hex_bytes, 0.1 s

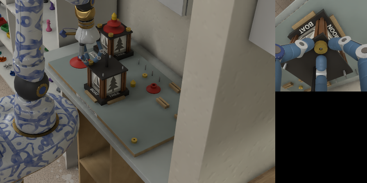R -134 1007 1473, 6 100 -1, 49 -2 87, 25, tips 0 -20 146, 18 11 147, -18 11 147. Base. Camera 1173, 3 62 79, 100 -5 0

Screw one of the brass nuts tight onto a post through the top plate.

8047FD800809801539D24800800800800800800800800800800800800
